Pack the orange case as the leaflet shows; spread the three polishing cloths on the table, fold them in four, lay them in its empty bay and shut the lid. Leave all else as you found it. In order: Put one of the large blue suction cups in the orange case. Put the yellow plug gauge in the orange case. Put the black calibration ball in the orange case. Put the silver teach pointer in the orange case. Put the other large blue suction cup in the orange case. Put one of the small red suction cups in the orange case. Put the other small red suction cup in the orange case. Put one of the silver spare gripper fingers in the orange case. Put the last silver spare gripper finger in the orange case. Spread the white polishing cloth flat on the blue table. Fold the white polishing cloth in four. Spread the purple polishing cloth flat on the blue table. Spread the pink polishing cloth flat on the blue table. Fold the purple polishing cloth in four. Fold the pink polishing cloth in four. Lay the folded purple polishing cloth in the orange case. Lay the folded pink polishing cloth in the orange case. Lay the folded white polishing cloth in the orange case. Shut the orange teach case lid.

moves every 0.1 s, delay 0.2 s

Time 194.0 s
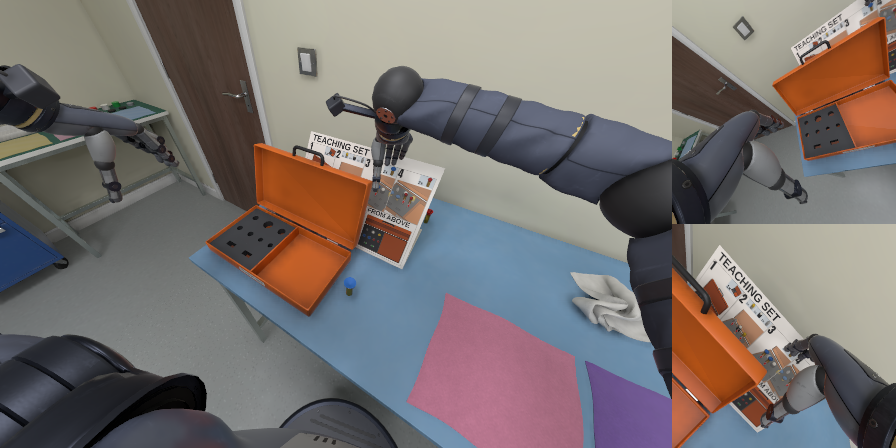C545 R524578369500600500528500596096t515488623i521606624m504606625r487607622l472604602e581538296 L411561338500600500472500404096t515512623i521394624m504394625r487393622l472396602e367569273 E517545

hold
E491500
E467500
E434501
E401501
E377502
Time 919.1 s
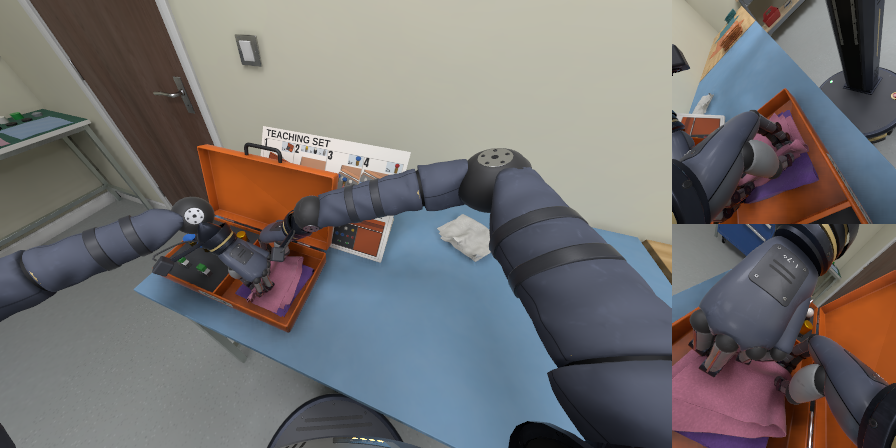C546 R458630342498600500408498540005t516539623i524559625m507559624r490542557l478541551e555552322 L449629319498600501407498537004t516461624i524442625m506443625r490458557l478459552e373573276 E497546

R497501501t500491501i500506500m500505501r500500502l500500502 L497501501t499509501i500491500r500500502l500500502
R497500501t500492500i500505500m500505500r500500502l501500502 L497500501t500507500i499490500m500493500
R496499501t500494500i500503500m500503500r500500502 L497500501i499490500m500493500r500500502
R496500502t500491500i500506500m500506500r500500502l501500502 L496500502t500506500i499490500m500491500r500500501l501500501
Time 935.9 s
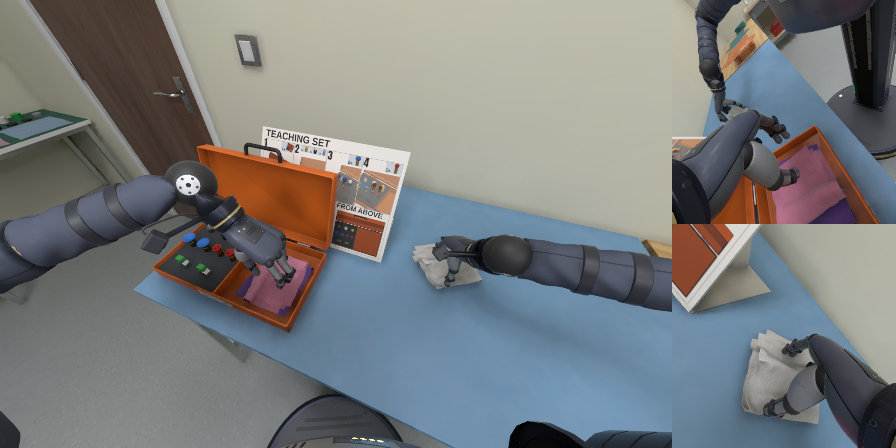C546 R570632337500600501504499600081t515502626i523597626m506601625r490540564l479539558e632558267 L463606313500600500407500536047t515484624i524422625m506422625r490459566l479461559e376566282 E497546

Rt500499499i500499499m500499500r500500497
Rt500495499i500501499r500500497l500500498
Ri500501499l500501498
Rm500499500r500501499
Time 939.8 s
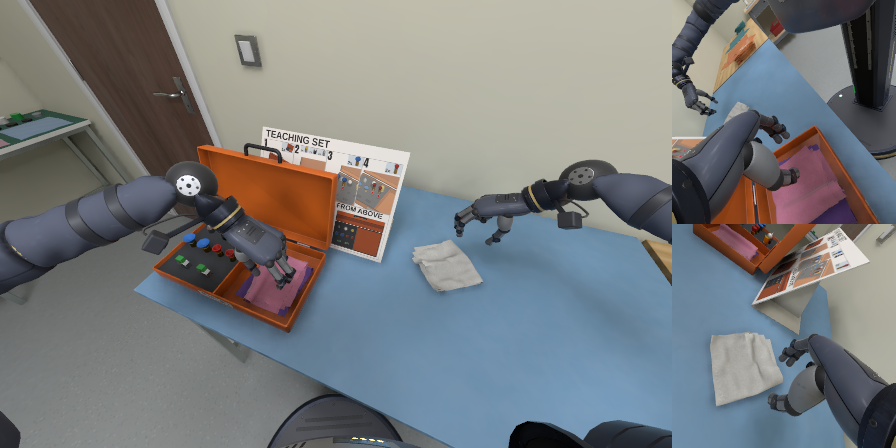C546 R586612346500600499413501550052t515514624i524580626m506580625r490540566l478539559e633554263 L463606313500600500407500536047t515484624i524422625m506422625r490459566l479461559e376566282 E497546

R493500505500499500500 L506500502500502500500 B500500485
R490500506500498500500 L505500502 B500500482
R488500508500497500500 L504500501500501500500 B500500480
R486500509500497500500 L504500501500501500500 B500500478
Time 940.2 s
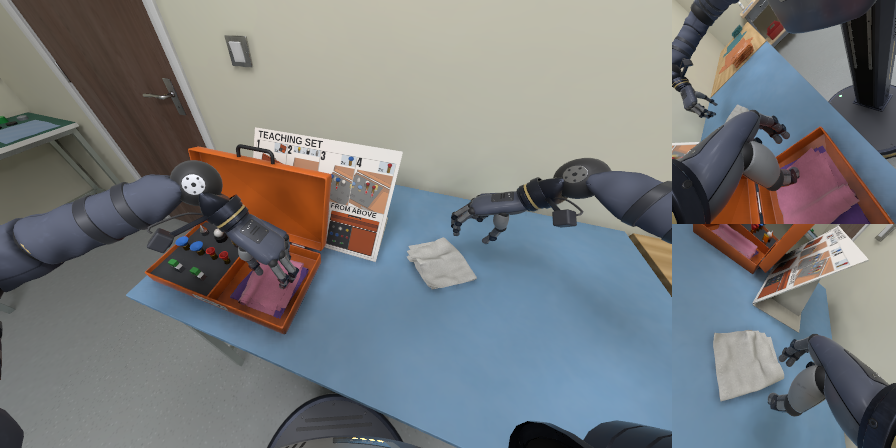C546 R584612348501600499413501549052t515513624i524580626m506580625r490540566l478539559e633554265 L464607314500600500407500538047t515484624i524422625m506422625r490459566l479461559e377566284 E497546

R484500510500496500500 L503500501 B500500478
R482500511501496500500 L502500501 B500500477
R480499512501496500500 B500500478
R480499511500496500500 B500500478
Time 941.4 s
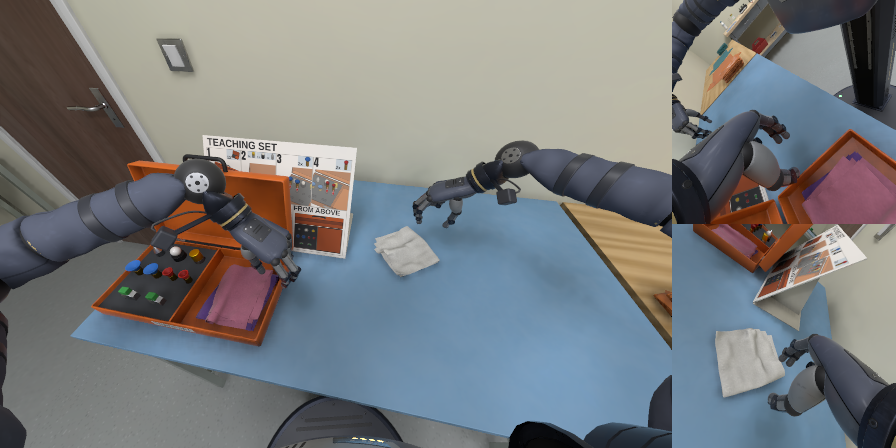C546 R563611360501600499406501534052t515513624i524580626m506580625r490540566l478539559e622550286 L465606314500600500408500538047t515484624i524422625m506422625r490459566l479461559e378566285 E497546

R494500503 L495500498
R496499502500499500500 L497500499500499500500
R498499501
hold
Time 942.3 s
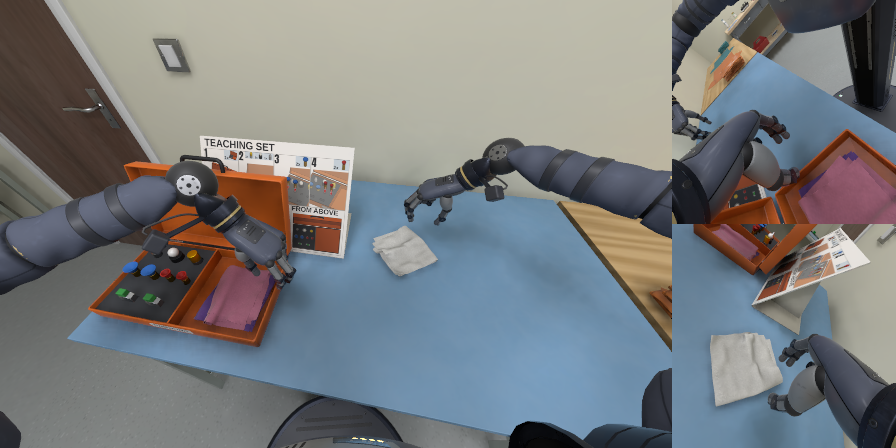C546 R558611362501600499405501531052t515513624i524580626m506580625r490540566l478539559e620550289 L463606313500600500407500536047t515484624i524422625m506422625r490459566l479461559e376566282 E497546

R498502502500496500500 L529502507500494500500i500499500
R498502502500495500500 L537503508500492500500
R497501503500493500500 L542503508500492500500m500499500
R496502503500492500500 L544503509501491500500e527498525
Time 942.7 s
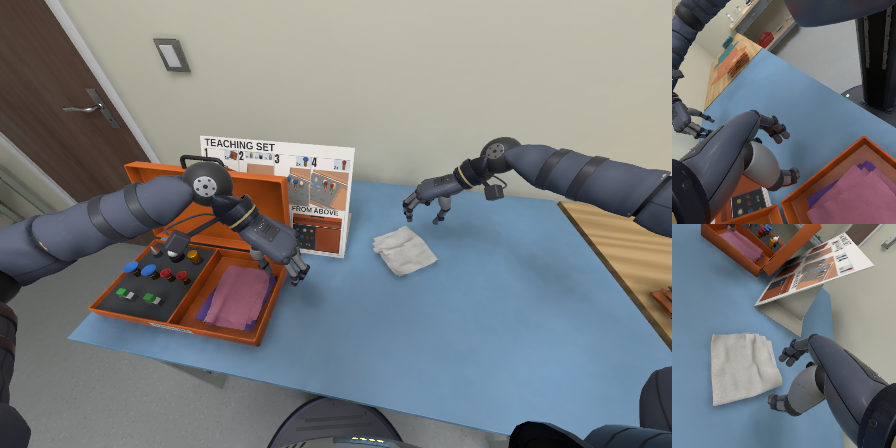C546 R558612362501600500403501526052t515513624i524580626m506580625r490540566l478539559e619551291 L471607315500600500405500531047t515484624i524422625m506422625r490459566l479461559e381567288 E497546

R495502504500491501500 L544503510501491500500t500501500e528496524
R496503504500490500500 L544504509500491500500
R496502504500490500500i500499500m500499500 L544504509500491499500
R495502504500490500500 L544504510501490499500
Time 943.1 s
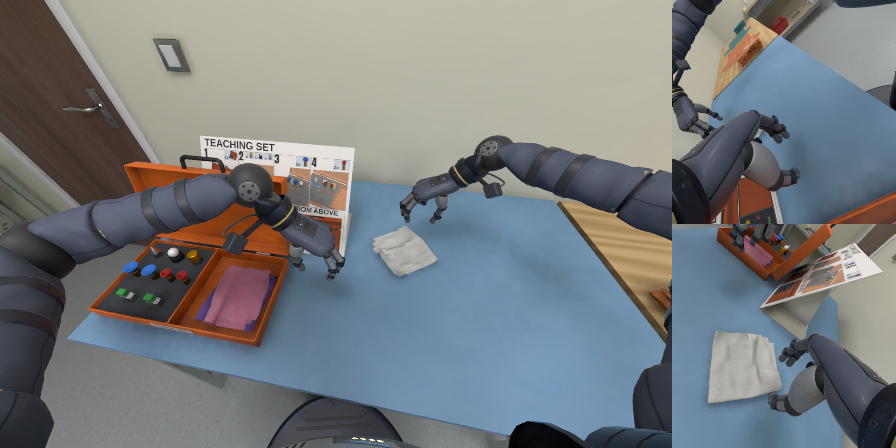C546 R556613364500600500401500515052t515513624i524580626m506580625r490540566l478539559e616552294 L489608319499600500402499518048t515485624i524422625m506421625r490459566l479461559e393567299 E497546

R495503504500490500500 L544505510501490500500i500499500
R495503504500490500500 L544506510501490500500
R495503504500490500500t500501500 L544507510501489499500e536497514
R495503504500490500500 L543507510501489499500
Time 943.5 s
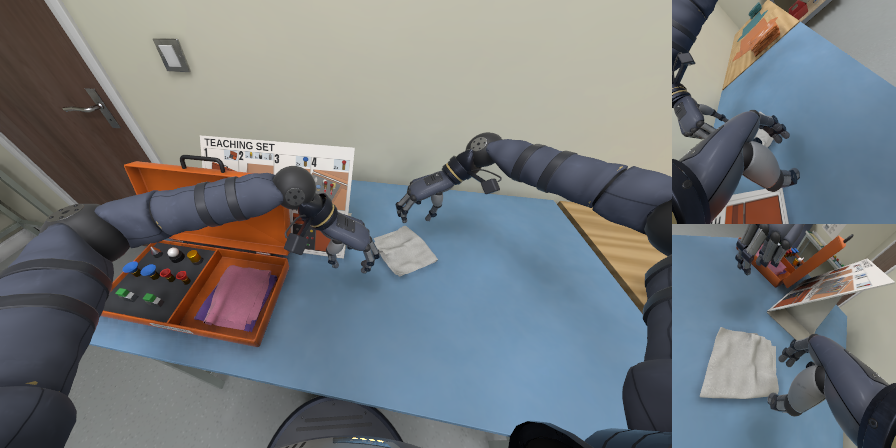C546 R554614365500600500400500500051t515514624i523580626m506580625r490540566l478539559e611554299 L508610323499600499400499505049t515485624i524421625m506421625r490459566l479461559e408567308 E497546

R495503504500490500500 L543507511501489500500
R495505503500490500500 L543508510500489500500
R496508502500490500500 L543508511500489499500
R496510502500491501500 L543509511501489499500
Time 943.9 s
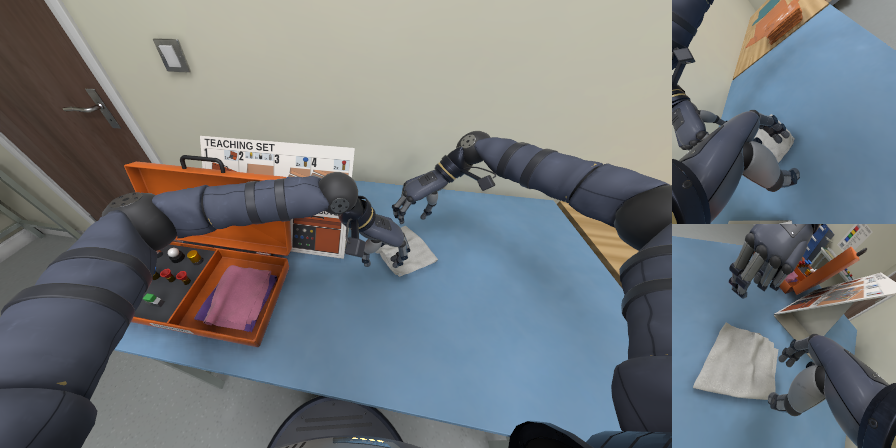C546 R552615367500600500401500485051t515514624i523580626m506580625r490540566l478539559e606556304 L527614328499600500401499489049t515485624i524421625m506421625r490459566l479461559e425567313 E497546

R496511501500492501500e490503507 L542510512501489500500e542501501
R497514499500493500500 L540513515501489500500e543501499
R499515498501494500500 L536516518501490499500
R499516497500495500500 L527519519501492499500
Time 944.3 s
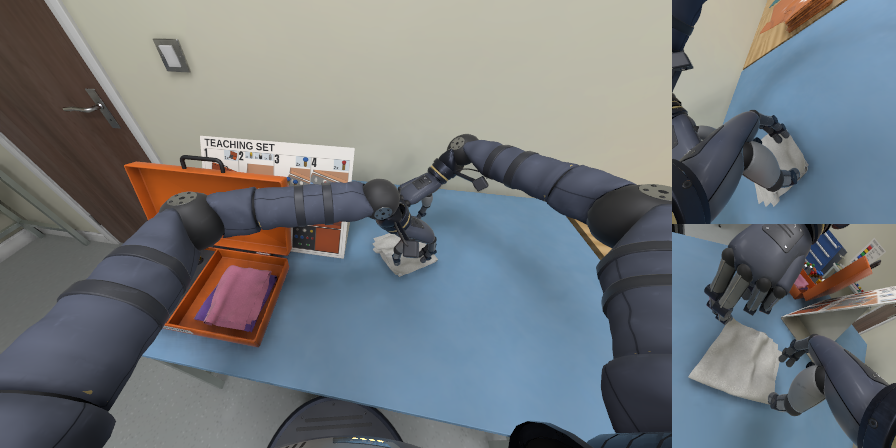C546 R550619368499600500404499472050t515514624i523580626m506580625r490540566l478539559e601558307 L545617333500600499404500473049t515485624i524421625m506421625r490459566l479461559e443568315 E497546

R499513498500496500500 L518519520501494499500
R499511497 L511517517501496499500
R499510498500498500500 L507513512501497499500
R500512499 L503513506
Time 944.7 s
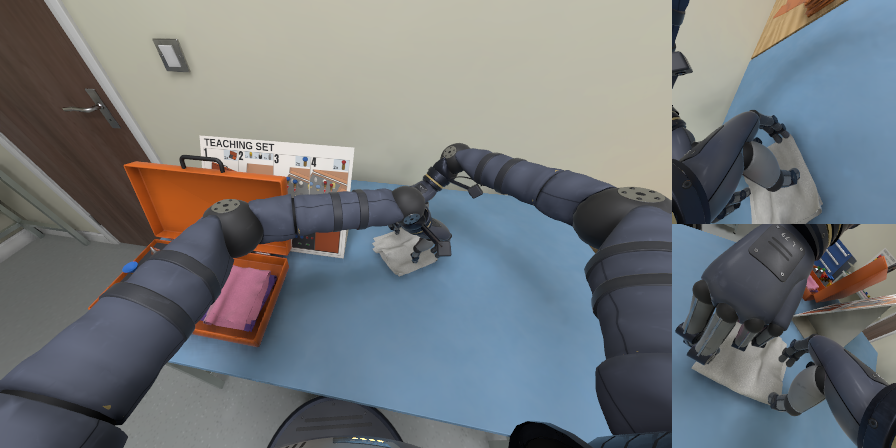C546 R549625367499600500407499464050t515514624i523580626m506580625r490540566l478539559e599561309 L557624340500600500408500462049t515485624i524421625m506421625r490459566l479461559e457571313 E497546

R500514499 L501514502
R500512500 L500513500
R499507500 L500508500
R500505500 L499505500
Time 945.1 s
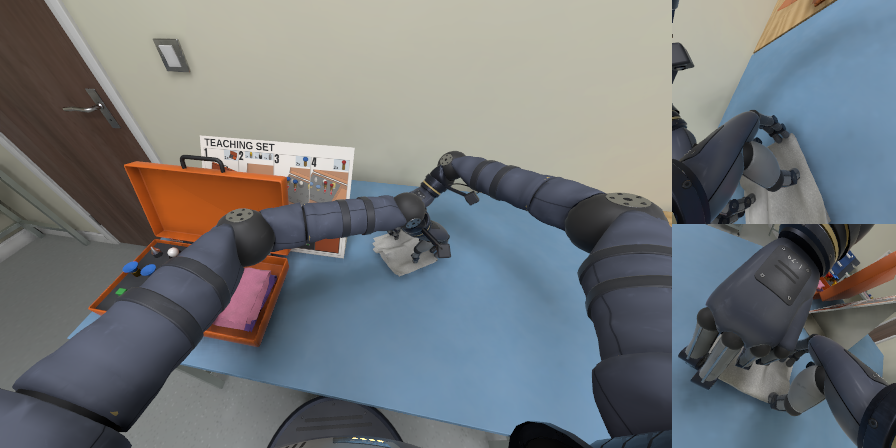C546 R550631366499600500407499463050t515514624i523580626m506580625r490540566l478539559e598564309 L560630344501600501409501460049t515485624i524421625m506421625r490459566l479461559e460575312 E497546

R500503499 L499504500
R500503500 L499503500
hold
hold
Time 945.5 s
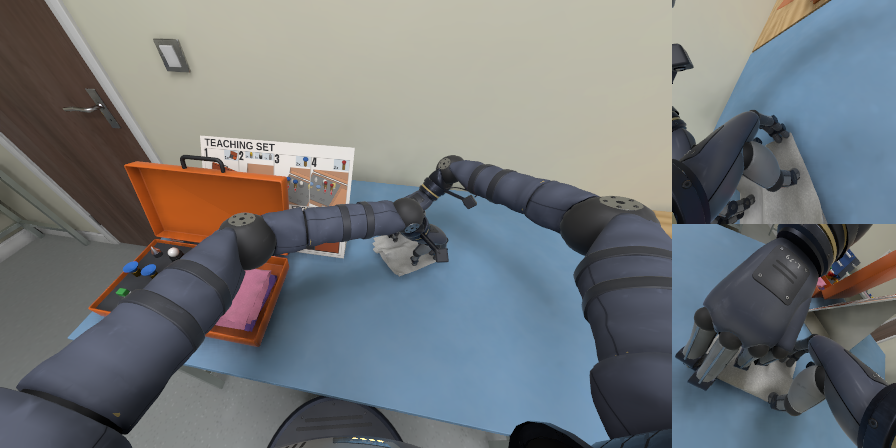C546 R549633367499600500407499463050t515514624i523579626m506579625r490540566l478539559e598565309 L560633344501600501409502460050t515485624i524421625m506421625r490459566l479461559e461576312 E497546

hold
Rt500506500i500497500m500498500 Lt501494500i500503500m500503500
Rt501511499i500494499m500495499r500500497l501500497 Lt501488499i499506499m500505499r500500497l500500498
Rt501515498i500492499m500493499 Lt501484498i499508499m500507499
Rt501513498i500492499m500493499r500500497 Lt501486498i499507499m500507499r500500497l501500497
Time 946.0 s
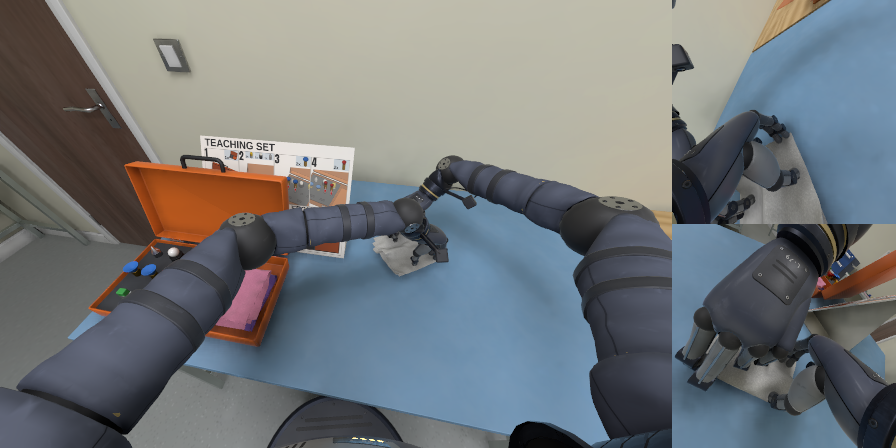C546 R549633367499600500407499463046t515517624i524578625m506578625r490540566l478539559e598565309 L560633344501600501409502460047t515484624i524422625m506422625r490459566l479461559e461576312 E497546

Ri500493500m500495500r500500497l501500498 Li500505500m500505500r500500497
Rt500503500m500496500l501500498 Lt500498500m500503500
Rt499499500r500500497l500500498 Lt500502500i500501500m500501500r500500499
Rt499498501l500500498 Lt499506502i501500501m500499501r500500502l500500502
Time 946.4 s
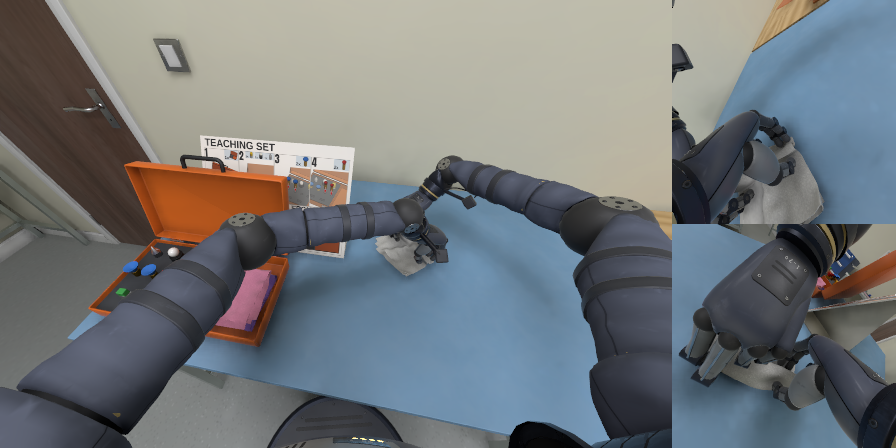C546 R549633367499600500407499463024t516531622i524570625m506570624r490540562l479539556e598565309 L560633344501600501409502460024t516469622i523430625m506430624r490460562l479461556e461576312 E497546

Rt499497501m500500501r499500500l501500500 Lt499508502i501499501r500500504
Rt499494502i500502501m500502502r500500506l500500505 Lt499505501i501501500m500501501r500500504l500500504
Rt500501500i500499500m500500501 Lt500497500i500502500l500500502
Rt500507498i500496499m500497499r500501501l500500501 Lt501491498i499504499m500504499r500500498l500499499
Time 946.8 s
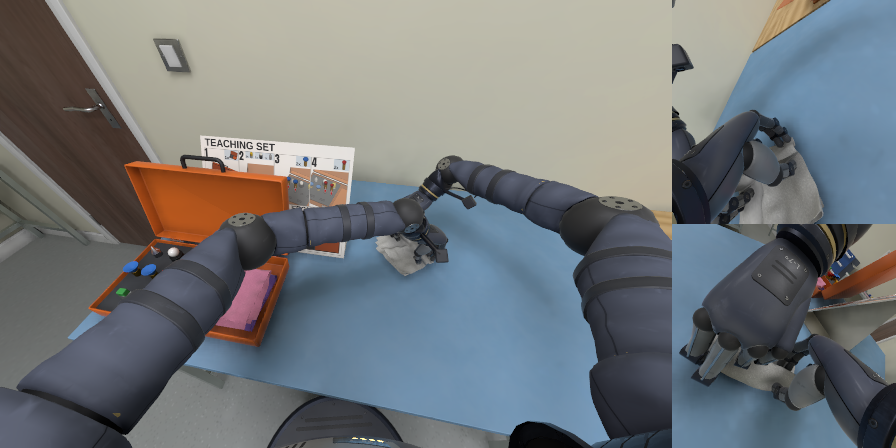C546 R549633367499600500407499463026t516528623i524569625m506569624r490540560l479539554e598565309 L560633344501600501409502460028t515473624i524430625m506429625r490460564l479461558e461576312 E497546

Rt501514497i499493499m500494498r500500497l500500497 Lt501487497i499506499m500505498l500500497
Rl501500497 Lt501489497m500505498r500500497
Rm500496499r500500497l501501498 Li500504499m500504499r500500497l501500498
Rt500502500m500498500r500500497l501501498 Lt500498500i500502500m500502500r500500497l501499498
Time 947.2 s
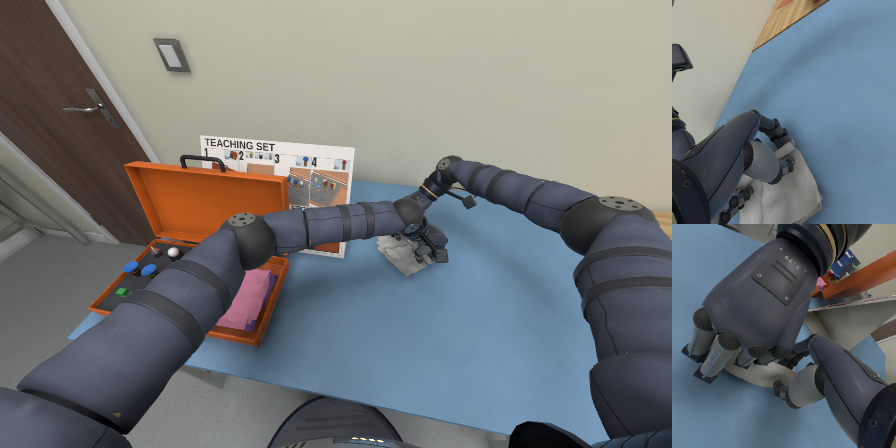C546 R549633367499600500407499463014t516536622i523565624m506565624r490540562l479539556e598565309 L560633344501600501409502460015t516464622i523435624m506434623r490460563l479461557e461576312 E497546

Rt500498501i500499500m500500501l500500498 Lt500502501i500501500m500500501r500500497l501499498
Rt499496501r500501497l500500498 Lt499503501i500499500m500499501r500500497l500500498
Rt499496502i501500501r499501499l500501499 Lt499503501i500499500r500499498l500500498
Rt499496501m500501501r499502500l500501500 Lt499504502i500499501m500499501l500499499
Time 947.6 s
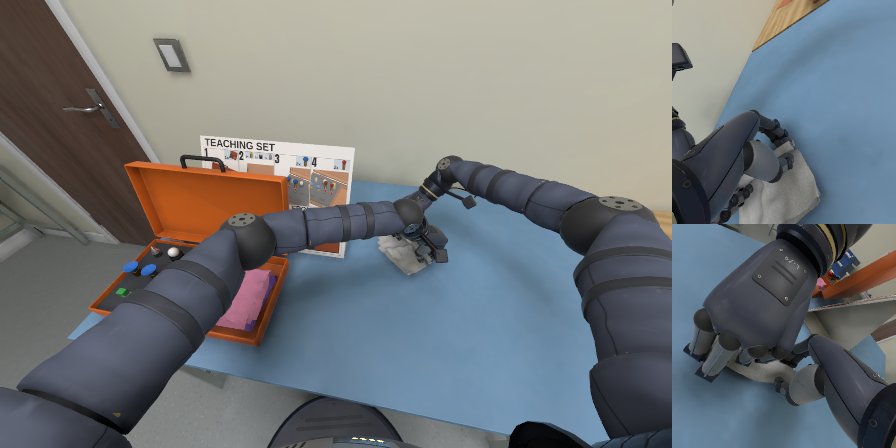C546 R549633367499600500407499463011t516537622i523563624m506563624r491540559l479540553e598565309 L560633344501600501409502460012t516463622i523436624m506436624r491460559l479460554e461576312 E497546

Rt500497501r499501502l500500501 Lr499499501l500499501
Rt500499500r500500502l500499502 Lt500504501i500499501r499500502l500500502
Rr500499503l500499502 Lt500503501i501500500r500500503l500501502
Rt500499500l501500502 Ll500501502
Rr500500502l501500502 Lr500500502
Lr500500502l501500502
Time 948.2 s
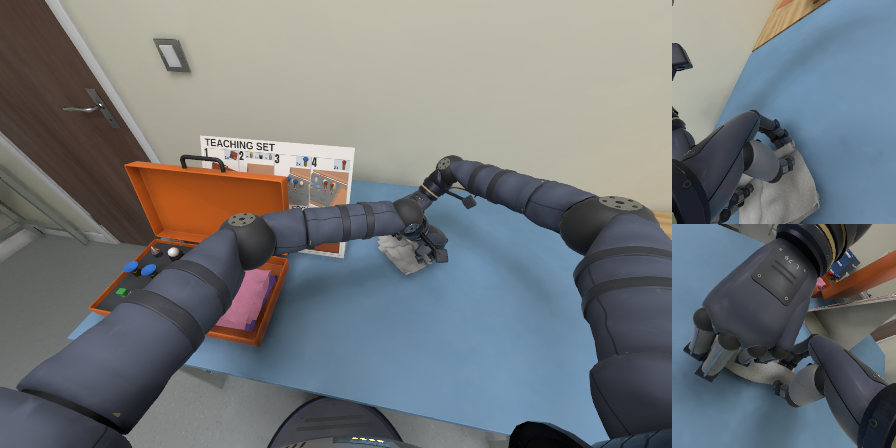C546 R549633367499600500407499463015t515533623i523563625m506564625r490541561l478540555e598565309 L560633344501600501409502460016t515466623i524435625m506435624r490459561l478460555e461576312 E497546

Rt500504500i500498500m500498500r500500501 Lt500498500i499502500m500502500
Rt501509498i500496499m500496499r500500499l500500499 Lt500493498i499504499m500504499r500500499l500500499
Rt501512496i499495498m500495498r500500497l500500498 Lt501490497i499506499m500505499r500500497l500500498
Rt501510496i499495498m500495498 Lt501490497i499506499m500505499
Rt501507498r500500497l501501498 Lm500504499r500500497l501499498
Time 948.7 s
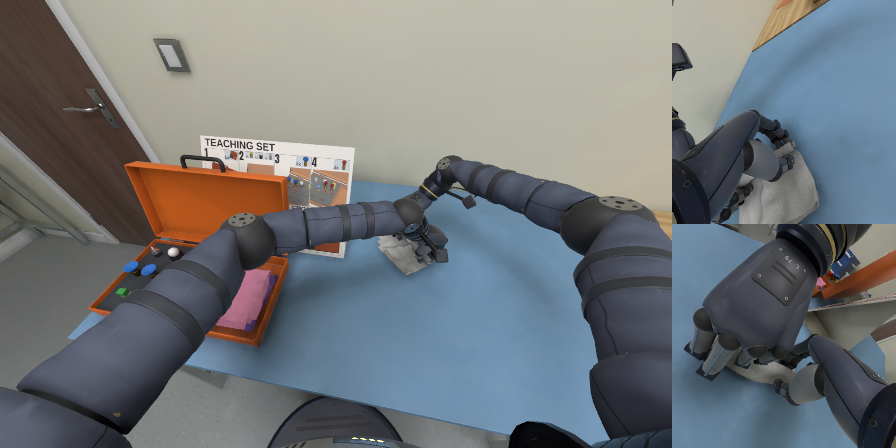C546 R549633367499600500407499463008t516537623i523561625m506561624r490541562l479540556e598565309 L560633344501600501409501460010t515463623i523437625m506437624r490459562l479460556e461576312 E497546

Rr500501497l501501498 Lm500504499r500500497l501499498
R501501500l500501498 L500500500t500493498i500505499m500504499l500499498
R501499500r500501498l500500498 L500499500r500499498l500500498
R501496500i500495499r500501498l500501498 L500495500m500504499l500499498
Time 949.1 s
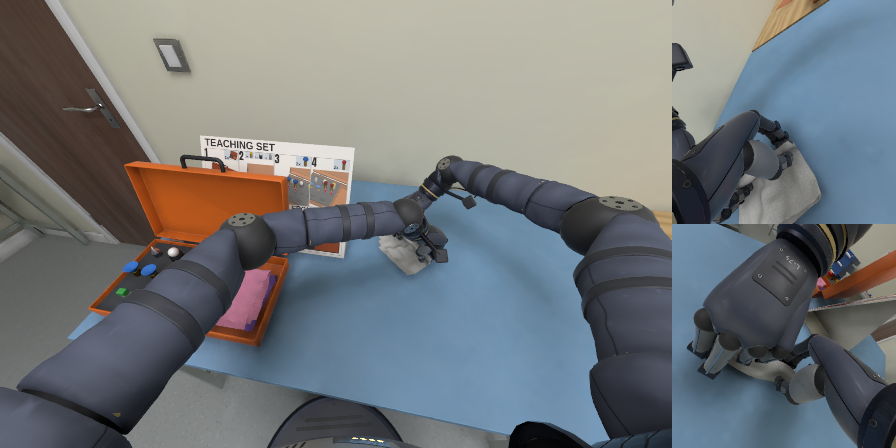C546 R549633367499600500407499462005t516540622i523560624m506560623r490541559l479541553e598565309 L560633344501600501409502460005t516459622i523439625m506440624r490459559l479459554e461576312 E497546

R501492500t500507498 L500492500t501492497i499505498r499499499
R500487500l500501499e502489499 L500487500m500505499r499499499l500499499
R500483500i499495499m500496499r499501499 L500483500
R500481500 L500481500r500499499
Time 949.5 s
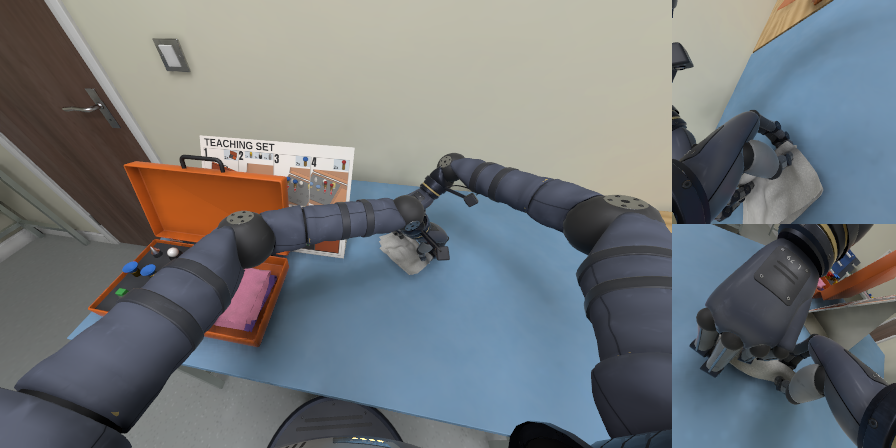C546 R550630366499600500407499463005t516540622i524560624m506559623r490542556l478542551e598564309 L559631344501600501409501460003t516459622i523441625m506441624r490458557l479458551e460575312 E497546

R500481500 L500482499m499504498e499486503
R499486500t501508497i499494498m499496499 L500486500e499489502
R499493499 L500493500
hold
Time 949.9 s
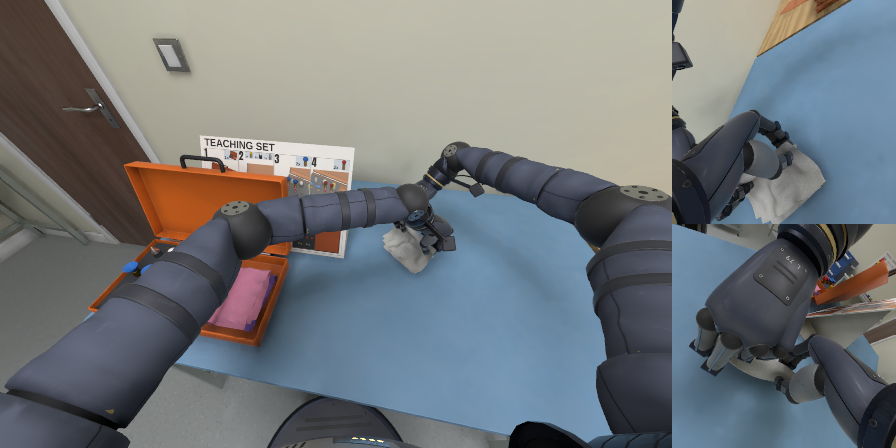C546 R550623367499600500407499463004t516540623i523559625m507559624r490543556l478542551e600560308 L560623344501600501409501459003t516459622i523441624m506441624r490457556l478458551e460571313 E497546

hold
L500499500
R499495500 L499494499
R498488498500501500500 L498488497
R497478497 L496479496500501500500
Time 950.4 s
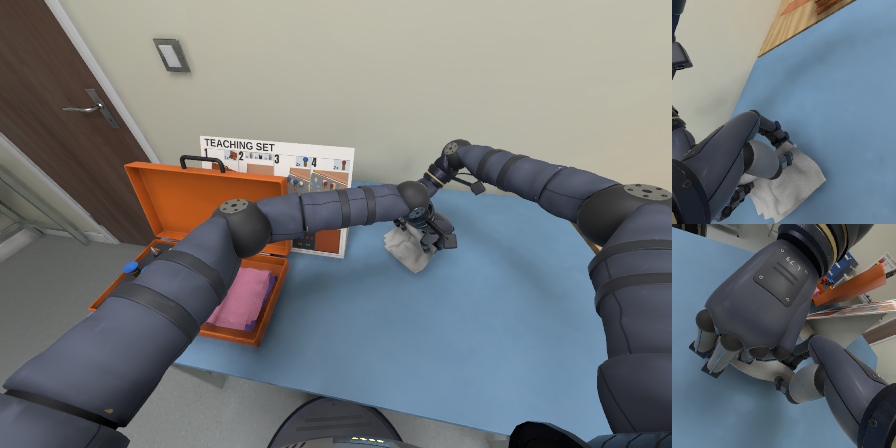C546 R549622366499600500407499463004t516540623i523559625m506559624r489543556l478542551e600559308 L560622344501600501409501460003t516459622i523441624m506441624r490457556l478458551e460570313 E497546

R496472494500502500500 L493472494500502500500
R491467489500504500500 L487467488499504500500
R485467483500506500500e513480489 L480467481499506501500
R478473478500509500500e514482488 L471473475500509501500e467486505
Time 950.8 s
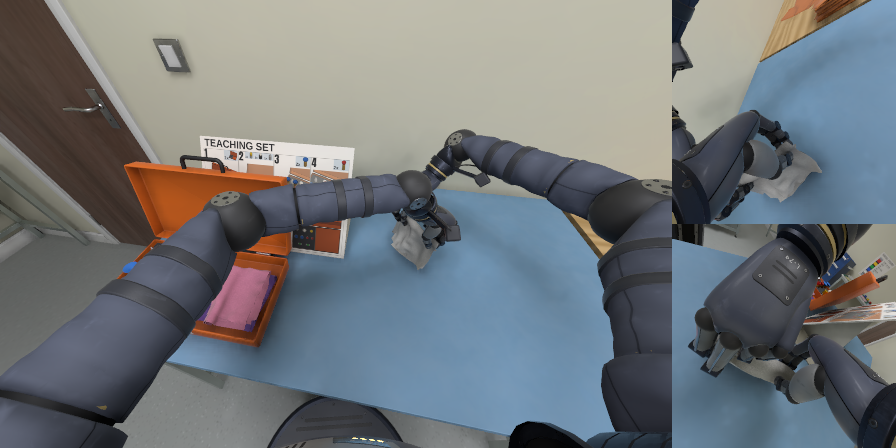C546 R548614365499600500407499464004t516540623i523559625m506559624r489543556l478542551e602555307 L558614342501600501408502461003t516459622i523441624m506441624r490457556l478458551e457566314 E497546

R474482473500511500500 L465482471500511501500e460491503
R471490471500511500500 L462489469499512500500e458497501
R471494471499511500500 L461495468499512501500e460500499
R471497470499512500500 L460498468499512501500e461501497
